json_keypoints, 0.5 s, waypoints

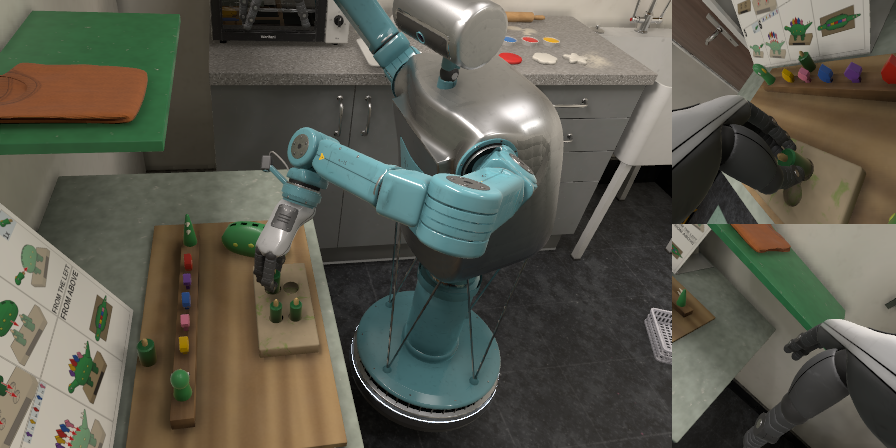R 461 -155 347, 0 0 -100, 100 0 0, 96, tips 15 -12 123, 21 106 124, 4 106 125. L 538 270 70, 5 -1 -100, -57 -82 -2, 18, tips 15 -29 124, 21 -62 126, 4 -62 125. Base. Camera 643 907 720, -24 -73 -63, -97 25 8
{"right": {"points": [460.7, -154.9, 467.3, 402.7, -154.9, 347.3, 518.7, -154.9, 347.3], "thumb": [15.0, -12.0, 123.1], "index": [21.2, 105.6, 124.3], "middle": [4.0, 106.3, 125.3]}, "left": {"points": [531.6, 271.1, 189.4, 526.8, 254.8, 69.0, 548.6, 286.1, 70.0], "thumb": [15.0, -28.7, 124.5], "index": [20.9, -61.6, 125.8], "middle": [4.0, -62.2, 124.9]}, "base": [0.0, 0.0, 0.000]}

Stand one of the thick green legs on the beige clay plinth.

{"right": {"points": [460.3, -155.0, 467.5, 402.3, -155.0, 347.5, 518.3, -155.0, 347.5]}, "left": {"points": [531.5, 270.5, 187.6, 530.9, 260.2, 67.5, 544.4, 279.7, 68.1], "thumb": [16.8, -42.7, 120.6], "index": [20.2, -50.7, 122.1], "middle": [4.3, -58.7, 123.4]}, "base": [-0.1, 0.0, 0.000]}
